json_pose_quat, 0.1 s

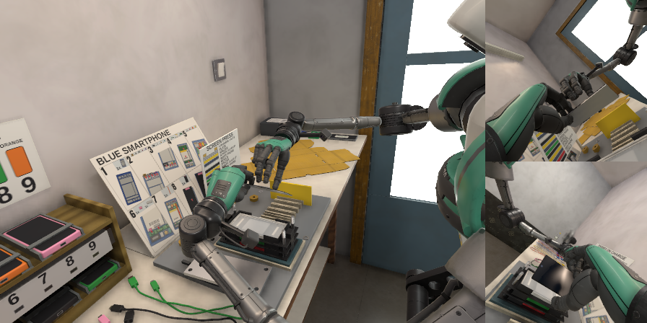R 474 -24 167, 4 62 -78, 1 78 62, 74, tips 15 3 124, 24 91 125, 6 91 126, -10 40 66, -21 39 59. L 519 13 169, 13 -87 -47, 5 48 -87, 0, tips 15 -41 124, 24 -54 125, 5 -54 125, -10 -42 56, -22 -42 51. Base. Camera 198 558 494, 47 -79 -38, -87 -48 -9
{"right": {"position": [0.474, -0.024, 0.167], "rotation": [0.020, 0.010, 0.943, 0.331], "gripper": 0.074, "thumb": [0.015, 0.003, 0.124], "index": [0.024, 0.091, 0.125], "middle": [0.006, 0.091, 0.126], "ring": [-0.010, 0.040, 0.066], "little": [-0.021, 0.039, 0.059]}, "left": {"position": [0.519, 0.013, 0.169], "rotation": [0.069, -0.012, 0.859, -0.508], "gripper": 0.000, "thumb": [0.015, -0.041, 0.124], "index": [0.024, -0.054, 0.125], "middle": [0.005, -0.054, 0.125], "ring": [-0.010, -0.042, 0.056], "little": [-0.022, -0.042, 0.051]}, "base": [0.000, 0.000, 0.000]}

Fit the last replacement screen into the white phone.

{"right": {"position": [0.474, -0.016, 0.158], "rotation": [0.024, 0.017, 0.947, 0.320], "thumb": [0.015, 0.002, 0.124], "middle": [0.006, 0.091, 0.125]}, "left": {"position": [0.519, 0.012, 0.169], "thumb": [0.017, -0.057, 0.117], "index": [0.022, -0.046, 0.122], "middle": [0.006, -0.046, 0.121], "ring": [-0.010, -0.041, 0.057]}}
